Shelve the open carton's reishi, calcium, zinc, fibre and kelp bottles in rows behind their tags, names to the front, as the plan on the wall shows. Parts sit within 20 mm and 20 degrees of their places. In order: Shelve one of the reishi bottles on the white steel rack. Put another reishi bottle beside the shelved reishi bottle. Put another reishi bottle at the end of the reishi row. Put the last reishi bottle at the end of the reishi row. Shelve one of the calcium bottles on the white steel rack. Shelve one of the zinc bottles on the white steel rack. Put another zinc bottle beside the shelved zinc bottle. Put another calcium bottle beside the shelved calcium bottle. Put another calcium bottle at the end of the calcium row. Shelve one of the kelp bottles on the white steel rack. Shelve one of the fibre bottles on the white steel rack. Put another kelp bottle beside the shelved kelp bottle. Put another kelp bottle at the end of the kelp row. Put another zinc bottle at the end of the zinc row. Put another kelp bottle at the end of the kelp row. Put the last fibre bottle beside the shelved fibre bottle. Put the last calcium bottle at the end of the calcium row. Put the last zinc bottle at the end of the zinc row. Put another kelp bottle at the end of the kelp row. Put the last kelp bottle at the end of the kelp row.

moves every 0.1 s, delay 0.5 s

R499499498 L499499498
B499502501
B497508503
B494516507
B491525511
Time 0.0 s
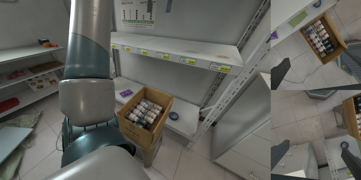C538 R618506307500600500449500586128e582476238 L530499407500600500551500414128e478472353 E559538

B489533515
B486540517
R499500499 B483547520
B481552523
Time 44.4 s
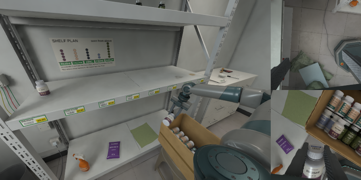C527 R573633402479597512572524435037e638552327 L326503228500600500577500564128e387476186 E460528

R436457488510489502500
R437457488510489502500
R437457487511489502500
R437457487511489502500
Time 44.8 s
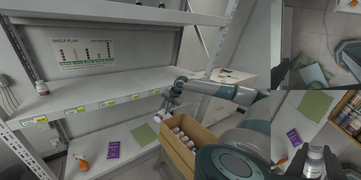C527 R553620399475595519579531448037e635555333 L326502228500600500577500564128e387476186 E460528

R437457486511489502500
R437457487511490502500
R437457487511490502500
R436457488512490502500
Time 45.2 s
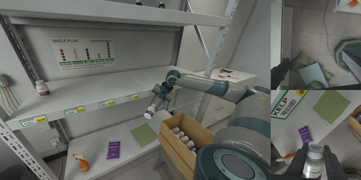C527 R533607396471592526584538461037e628556342 L326503228500600500577500564128e387476186 E460528

R436458488512490502500e441490537
R435458489513490502500
R434459490513491501500
R434460491513491501500
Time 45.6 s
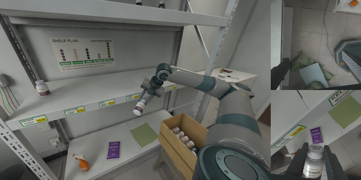C527 R513594393466588533587543476037e616557354 L326503228500600500577500564128e387476185 E460528

R433461492513492501500
R432463493513492501500
R432465493513492501500
R431466494514492500500
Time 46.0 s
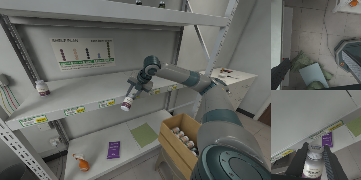C527 R493581389460583540588546491037e599555366 L326502228500600500577500564128e387476185 E460528

R430469495515493500500
R429471496515493500500
R428476497516494499500
R428479498517495498500e429484497
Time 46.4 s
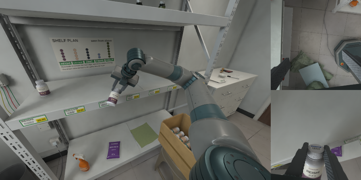C527 R472569387456576547588547506037e577550375 L326502228500600500577500564128e387476185 E460528

R427482497517496498500e430483493
R427484496518497497500
R427486495518498497500
R427487494519498496500
